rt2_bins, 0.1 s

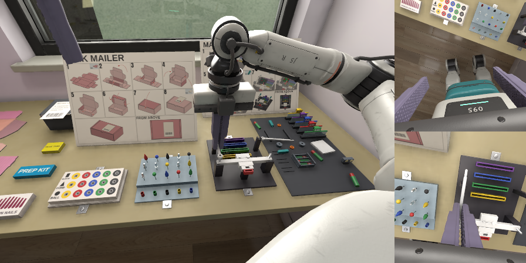R 395 -280 87, 0 0 -100, -47 -88 0, 5. L 304 27 386, 0 0 -100, 0 -100 0, 128. Base. Head -33 40. Camera 141 -47 416, 64 -42 -64, -55 -84 0

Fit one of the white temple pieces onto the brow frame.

0 128 128 126 128 128 128 255 128 128 128 128 128 128 0 128 128 128 128 128
